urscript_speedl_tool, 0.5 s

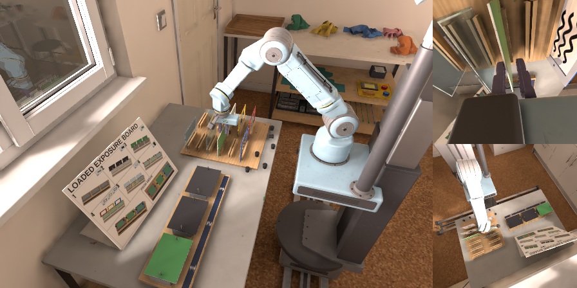R 14 812 1048, 0 100 0, 96 0 -29, 18. Base. Camera 1665, -1 65 76, 100 1 0

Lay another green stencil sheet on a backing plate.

speedl(in_tool([0.000, 0.002, 0.004, 0.00, 0.00, 0.00]), a=5)
rq_move(191)
set_base([0.000, 0.000, 0.000])
